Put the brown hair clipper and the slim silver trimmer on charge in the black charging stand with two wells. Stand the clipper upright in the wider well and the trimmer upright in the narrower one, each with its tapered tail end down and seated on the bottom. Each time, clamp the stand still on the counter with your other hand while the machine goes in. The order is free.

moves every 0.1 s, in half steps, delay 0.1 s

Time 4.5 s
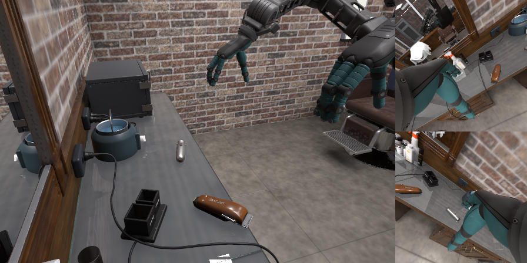C527 R525559453500600499404500471096t515488623i521606624m504606625r487607622e612495525 L562539349499600500596501528096t515512623i521394624m504394625r487393622e636524286

hold
B505500499
B516500497
B532500494
B546500491
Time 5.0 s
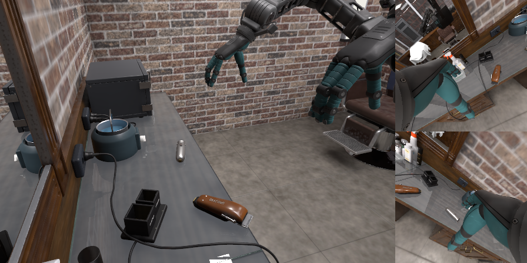C527 R520559453500600499404500472096t515488623i521606624m504606625r487607622e607495524 L556539349500600500596500528096t515512623i521394624m504394625r487393622e629524285

B554501490
B556501490
B553501490
B544502491
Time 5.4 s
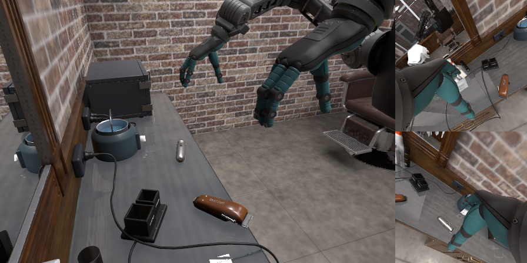C527 R498558451500600499403500475096t515488623i521606624m504606625r487607622e588495519 L532539345499600500597501525096t515512623i521394624m504394625r487393622e603524280

B530501494
hold
hold
hold
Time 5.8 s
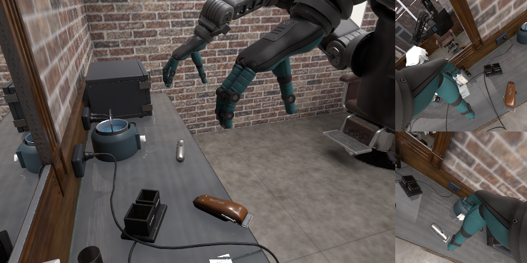C527 R492559451500600499403500476096t515488623i521606624m504606625r487607622e582495517 L524539345500600500597500524096t515512623i521394624m504394625r487393622e594524278

hold
hold
hold
hold
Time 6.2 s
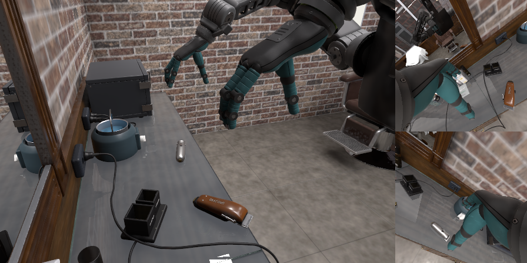C527 R492559450500600499403500476096t515488623i521606624m504606625r487607622e582495517 L524539345500600500597500524096t515512623i521394624m504394625r487393622e595524278

hold
hold
hold
hold
Ri499500500m500496500
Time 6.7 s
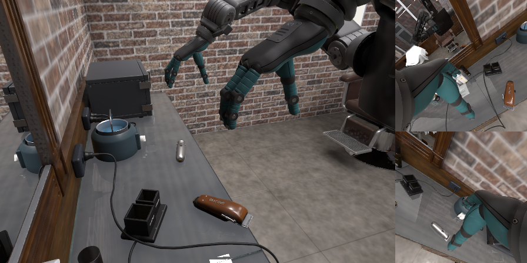C527 R492559450500600499403500476096t515488623i521606624m504606625r487607622e582495517 L524539345499600500597500524096t515512623i521394624m504394625r487393622e594524278

Ri497500500m500476497r500484501
Ri496500500m501449480r500456492
Ri495500500m502444456r502437465
Rm502464456r503450448
Rm501486472r503476456
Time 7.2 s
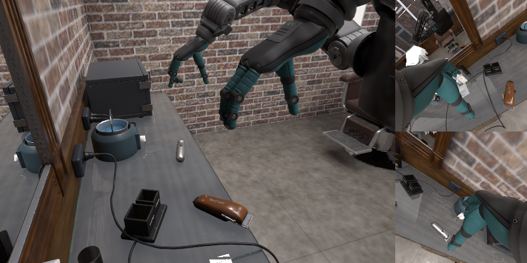C527 R492559450500600499403500476074t515488623i516605624m505549596r488551603e582495517 L524539345499600500597500524096t515512623i521394624m504394625r487393622e594524278

Rr501496478
Rm500499495r500499493
Rr500501496
hold
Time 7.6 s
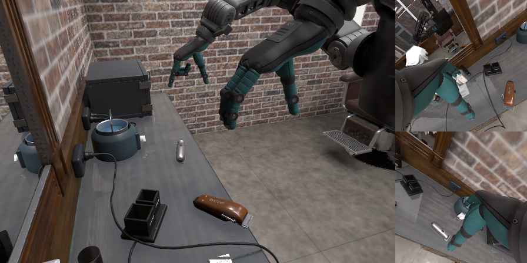C527 R492559450500600499403500476072t515488623i515605624m506544577r490539569e582495517 L524539345499600500597500524096t515512623i521394624m504394625r487393622e594524278

Rr500501498
hold
Lm500503500
Li498500500m500520498r500513502
Li496500500m500547483r500540494
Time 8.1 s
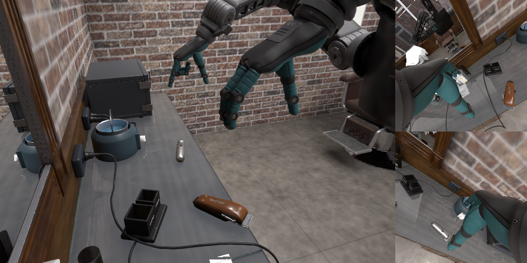C527 R492559450500600499403500476072t515488623i515605624m506544575r490540566e582495517 L524539345499600500597500524096t515512623i521394624m504399625r488395622e594524278

Li495500500m502557459r502562468
Lm502541454r503553450
Li498500500m502517466r503526453
Lr501506473
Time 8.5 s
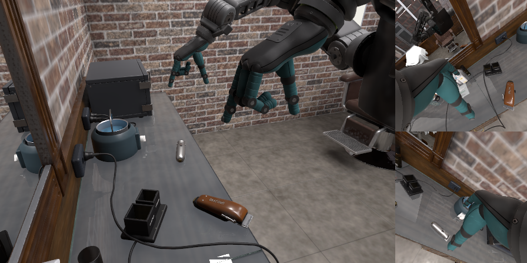C527 R492559450500600499403500476072t515488623i515605624m506544575r490540566e582495517 L524539345499600500597501524071t515512623i516396624m506456579r490460577e594524278

Lm500501495r500500491
Lr500500496
Lm500500499
hold
hold
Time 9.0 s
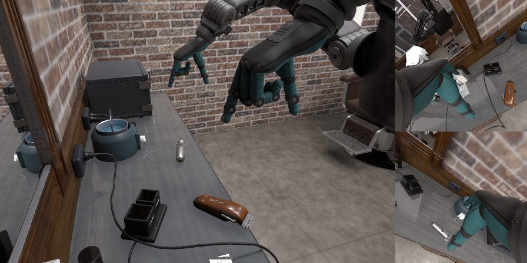C527 R492559450500600499403500476072t515488623i515605624m506544575r490540566e582495517 L524539345499600500597500524072t515512623i516395624m506456574r490460566e594524278

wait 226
R501504503498496505500t500505501i500496501 L488510501502502501500t500496501i500503501
R504508506493490515500t500511502i500490502 L476522504503506503500t500487503i500513503m500500498r500500498
R508514512488480525500t500512501i500490501 L455540508504510506500t500496501i500504501m501500500r499500500
R508520517487472534500t500513500i500487500 L440552510507514510500t500495501i500505501m500500501r500500501
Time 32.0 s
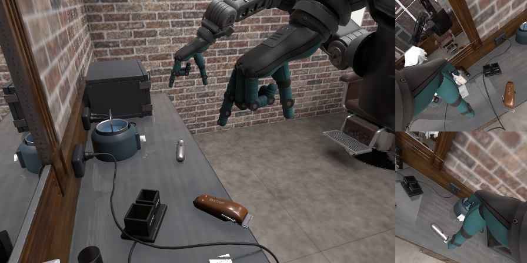C527 R492560452490599495406489469058t515497625i515597625m506544575r490540566e586502524 L519543345497600502598502520059t515504625i516403626m506456573r490460565e594527278

R508520512490474531500t500510500i500489500 L445550510507514510500t500491501i500508501m500500499r500500499
R507516508496480523500t500504500i500494500m500500499 L457538507504510506500t500498500i500501500m500500501r501500500
R504512506500484520500t501520499i501479499m500500497r500500498e519576526 L465530504504508506500t500491501i500510501m500500499r500500499
R501512507500484520500t500509500i500492500m500500499r500500499e521562521 L467530505504508506500t500505499i500495499m500500501r500500501
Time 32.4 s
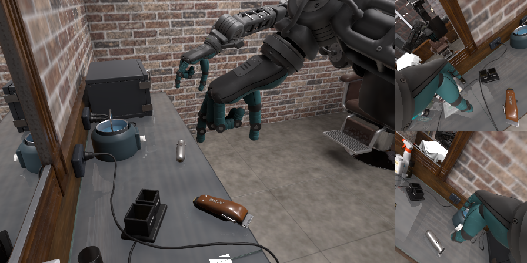C527 R493563454474596488415472456045t515506625i515587625m506544574r490540566e592522534 L509551347493600505599506512053t515500626i516406626m506457574r490460565e592533279

R505512504501482518500t501520498i501482498m500500497r500500497 L467530505505506504500t500494501i500507501m500500499r500500499
R506518507502476525500t499492500i499510500m500500501r500500501 L455542508506510507500t500506499i500494499m500500501r500500501
R505526518506466536500 L433564511507516510500
R506534525508458545500i499513501 L422580513508518512500e486544516
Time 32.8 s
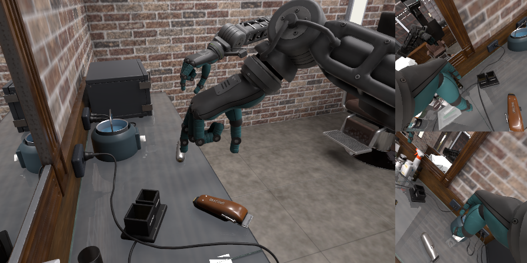C527 R493566455460590484429458443028t515518624i516577625m506544573r490540565e598519535 L500559348489599510599510506052t515499626i516408627m506457574r490460565e590539281

R505538527506456549500m500500501e509442484 L419582514509518513500t500502499e484542521
R505540522504454550500e490474489 L418582511509518513500i499499499e481544527
R504542520502450549500e475512497 L417588513509518513500
R500544520503450547500 L421590515509518513500
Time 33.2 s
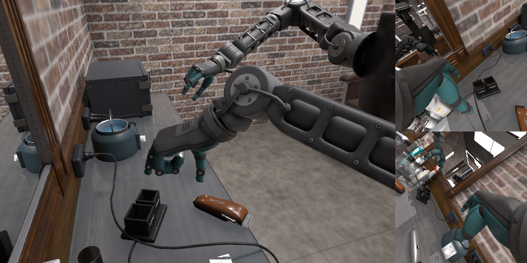C527 R493573459437572471470443424041t515509624i515585625m506544574r490540566e597513533 L482577352483597517598518493058t515503624i515404625m506456575r490460566e586548287

R498544519504450546500 L427592515508516510500
R497540516505454542500 L443580514505510509500
R496534514508462535500 L464560512504506506500
R495528511509468528500 L478546510
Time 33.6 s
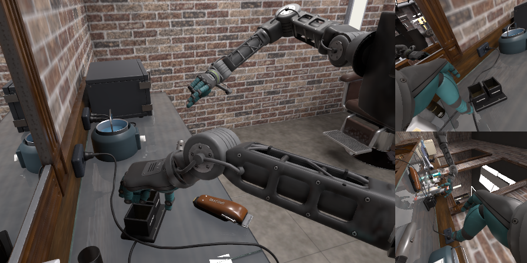C527 R492581463431551450517443419041t515509624i515585625m506544574r490540566e592528535 L468595355479595524596525484058t515503624i515403625m506456575r490460566e581557296

R495522511509470524500 L488534508
R494522513511474520500 L493520506
R493522510512478517500 L497510501
R493518506512478517500e485572480 L497508501
